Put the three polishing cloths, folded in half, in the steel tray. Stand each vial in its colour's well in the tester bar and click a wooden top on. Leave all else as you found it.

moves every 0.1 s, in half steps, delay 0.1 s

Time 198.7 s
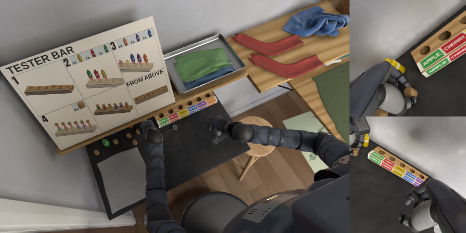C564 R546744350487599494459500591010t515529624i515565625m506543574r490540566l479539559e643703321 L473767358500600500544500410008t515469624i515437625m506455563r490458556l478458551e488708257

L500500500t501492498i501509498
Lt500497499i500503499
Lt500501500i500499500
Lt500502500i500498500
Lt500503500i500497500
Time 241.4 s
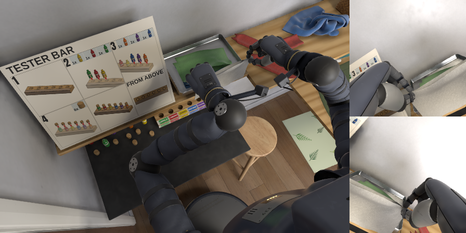C564 R564641376468588535461454580000t515540623i516555624m507545563r490543556l478542551e646667350 L523642356492587548539547421000t516461624i516446625m507455563r490457556l478458551e478664293

R478476552 L480474551499500498500e466440500
R475484557499500498500 L475484557e468444496
R475490560 L472490560499502498500e471448493
R472494560499500498500 L472494560497502497500e481460495
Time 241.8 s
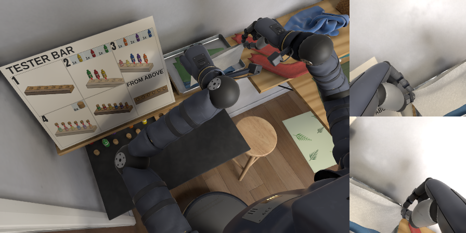C564 R559637389469589534460455580000t515540623i516555624m507545563r490543556l478542551e639664353 L518638369493588547539545420000t516461624i516446625m507455563r490457556l478458551e472651293

R474498556 L474498556
R476498549498500501500 L476500549499500498500
R482500538 L482500538
R488500526500500500500 L486500527500500500500
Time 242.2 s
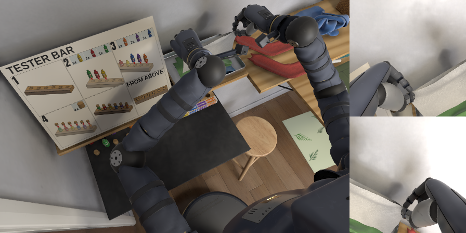C564 R554637399469589532460457581000t515540623i516555624m507545563r490543556l478542551e634663355 L513637379494589545540543419000t516461624i516446625m507455563r490457556l478458551e471648294

R495500512 L492500512
L498500501
hold
hold
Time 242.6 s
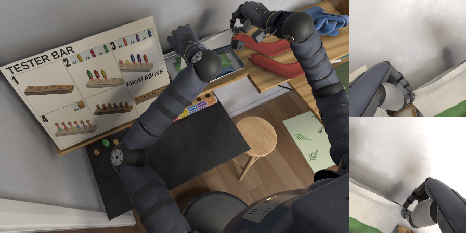C564 R553637402469589532460457581000t515540623i516555624m507545563r490543556l478542551e633663355 L511637381494589545540543419000t516461624i516446625m507455563r490457556l478458551e472648294

hold
hold
hold
hold
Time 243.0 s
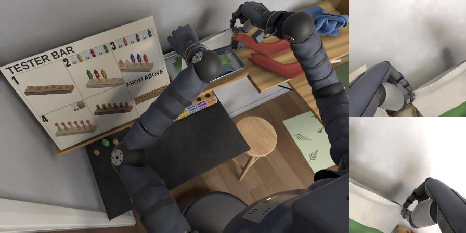C564 R553637402469589533460457581000t515540623i516555624m507545563r490543556l478542551e633663355 L511637382494589545540543419000t516461624i516446625m507455563r490457556l478458551e472648294

hold
hold
hold
hold
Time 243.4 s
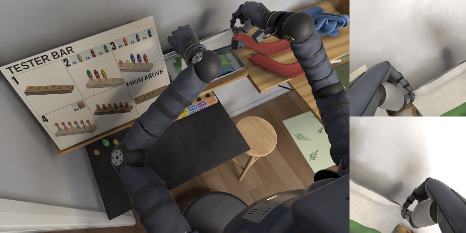C564 R553637402469589533460457581000t515540623i516555624m507545563r490543556l478542551e633663355 L511637381494589545540543419000t516461624i516446625m507455563r490457556l478458551e472648294

hold
hold
hold
hold
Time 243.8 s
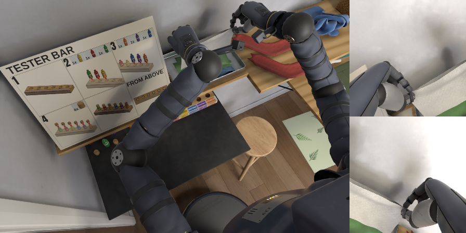C564 R553637402469589533460457581000t515540623i516555624m507545563r490543556l478542551e633663355 L511637381494589545540543419000t516461624i516446625m507455563r490457556l478458551e472648294

hold
hold
hold
hold
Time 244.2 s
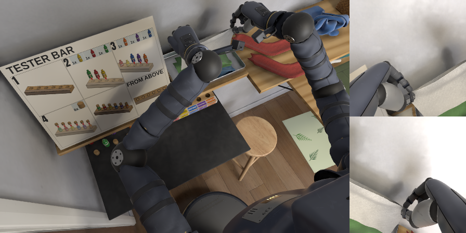C564 R553637402469589533460457581000t515540623i516555624m507545563r490543556l478542551e633663355 L511637381494589545540543419000t516461624i516446625m507455563r490457556l478458551e472648294

hold
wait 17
R495500509 L495502509
R488502520499500498500 L490504522499500498500
R483506533 L483506533
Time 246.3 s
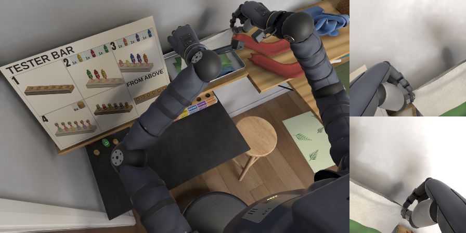C564 R552637403469589532460457581000t515540623i516555624m507545563r490543556l478542551e631662356 L511638383494589545540543419000t516461624i516446625m507455563r490457556l478458551e472648294

R479508541499500498500 L479506541497500500500
R478508542497500500500 L479506544
R479508541 L479508541499500498500
R481512539 L480514538e508494506
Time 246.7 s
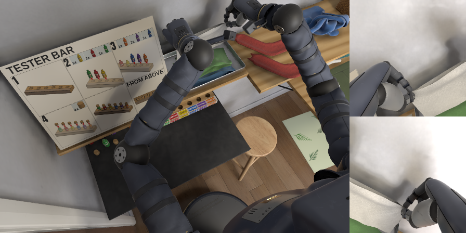C564 R547639412470590530460459582000t515540623i516555624m507545563r490543556l478542551e626661357 L506639392495590543540541418000t516461624i516446625m507455563r490457556l478458551e475647296

R481516537500500500500 L481518537e507496505
R484520531 L484520531
R486524524 L488522523
R493522514 L493520514
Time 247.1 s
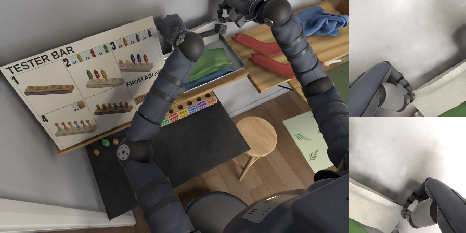C564 R544642419470591530459460582000t515540623i516555624m507545563r490543556l478542551e623661357 L503643399495590542540541418000t516461624i516446625m507455563r490457556l478458551e476646297

R497516505 L497516505
R500508500 L498510501
hold
hold
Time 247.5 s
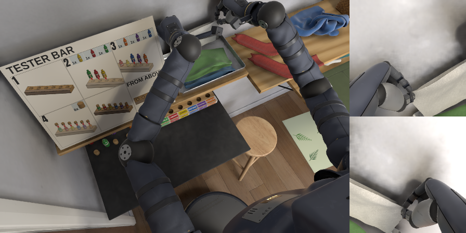C564 R543646421470591530459459582000t515540623i516555624m507545563r490543556l478542551e623663357 L502647401495590543540541418000t516461624i516446625m507455563r490457556l478458551e477648297

R500500500
hold
R502502499 L502500499
R503506495 L504506492
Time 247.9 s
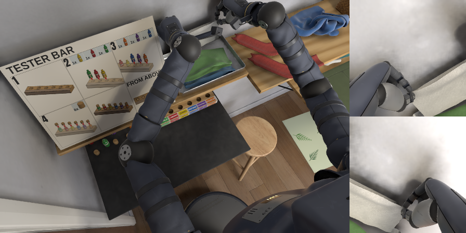C564 R543646421470591530459459582000t515540623i516555624m507545563r490543556l478542551e623663357 L502647401495590543540541418000t516461624i516446625m507455563r490457556l478458551e477648297

R505512488 L507514486
R509518482499502498500 L509518482
R510520478 L510520478497500500500
R511520475497500500500e523510494 L511520475496500498500
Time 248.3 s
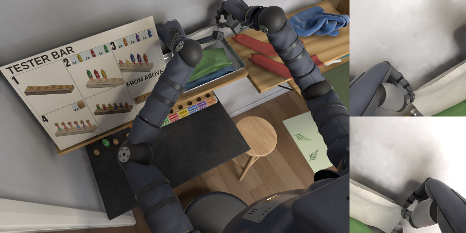C564 R544649419471591530460460582000t515540623i516555624m507545563r490543556l478542551e625665356 L503649399495590543540541418000t516461624i516446625m507455563r490457556l478458551e475651296

R512520474496498498500 L514520476496500498500
R514520473495498497500 L512520474496500498500
R512518474496500498500 L512518474496500498500
R512518474496500498500 L512518474496500498500
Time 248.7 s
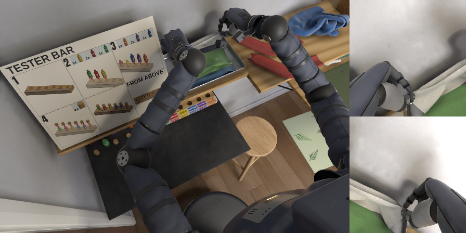C564 R547654413472592528459462583000t515540623i516555624m507545563r490543556l478542551e630668354 L506654393496591540541538417000t516461624i516446625m507455563r490457556l478458551e474654294

R512518474495500497500 L514520476496500498500
R512520477495500497500 L512520477493500498500
R513520478495500497500 L512520477492500496500e495508494
R512518480493500498500 L510518478493500495500e492504494
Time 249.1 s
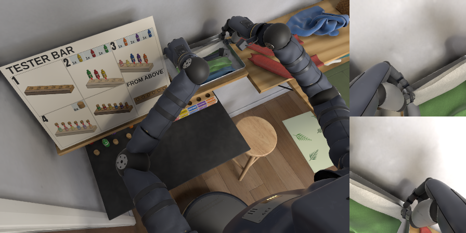C564 R550658407473593525459466584000t515540623i516555624m507545563r490543556l478542551e633670352 L509658387498593537542535416000t516461624i516446625m507455563r490457556l478458551e473658293

R509516482493500498500 L509516482495500497500
R506512485495500497500 L506512485496500498500
R502508490 L504508492497500500500
R502504496 L502504496
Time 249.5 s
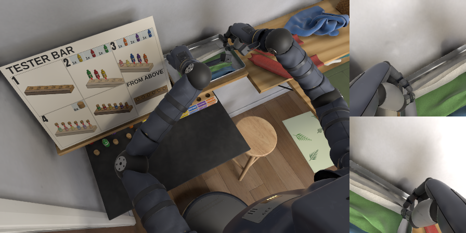C564 R552662403475595521458470586000t515540623i516555624m507545563r490543556l478542551e636671351 L511662383500594533542530415000t516461624i516446625m507455563r490457556l478458551e472659291

hold
hold
hold
R502504496499500498500 L502502496499500498500
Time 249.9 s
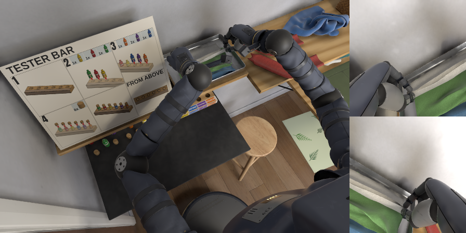C564 R552662403475595520458471586000t515540623i516555624m507545563r490543556l478542551e636672351 L511663383500594533542530414000t516461624i516446625m507455563r490457556l478458551e472659291

R504508492496500498500 L504508492496500498500
R504512489495500497500 L505512491495500497500
R505514488495500497500 L508516488495500497500
R507516486495500497500 L508518485495500497500
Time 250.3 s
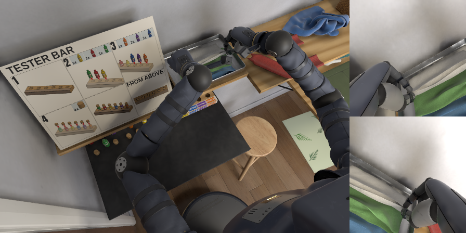C564 R553665401477596517457475587000t515540623i516555624m507545563r490543556l478542551e637672351 L512665381502596530543526414000t516461624i516446625m507455563r490457556l478458551e472661291

R508516485495500497500 L506516485493500498500
R508518485495500497500 L506516485493500498500
R507518486496500498500 L507516486
R504512489497500500500 L505514491499500498500
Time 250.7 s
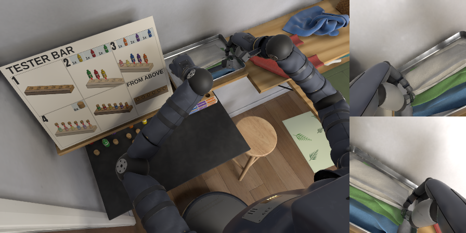C564 R555668398479597514457478588000t515540623i516555624m507545563r490543556l478542551e638673350 L514669378503597526543522413000t516461624i516446625m507455563r490457556l478458551e472662290

R502506493 L502508493499500498500
R502504496
L500500497
R500500500
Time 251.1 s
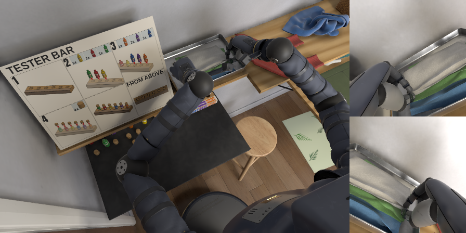C564 R555670396479597513457479588000t515540623i516555624m507545563r490543556l478542551e639674349 L514670376504597525544521412000t516461624i516446625m507455563r490457556l478458551e472664290

L500500500
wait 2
Rt501507498i501494498m500500502r500500501l501500501 Lt500491497i501508497m500500502r500500501l500500501
Rt500498500i500502500m500497504r500500504 Lt500500499i500499499m500501505r500503503l500501503
Rt500490501i499508501m499499506r500499506l501498504 Lt500508501i499491501m500500507r500502506l500501505
Rt500489501i499509501m499500509r500498508l501498507 Lt500510501i499490501m500501508r500501508l501502507
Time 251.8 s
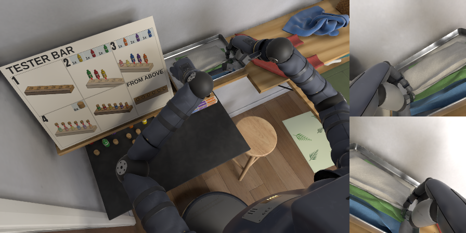C564 R555670396479597513457479588000t515539623i516556624m507543566r490543559l478541552e639674349 L514670376504597525544521412000t516462623i516445624m507456566r490459558l478459553e472664290

Ri499507501 Li499491501r500500506
Rr500498503 Li499496500m500501504r500500504l501501503
Rm500500502r500499501l500500502
hold
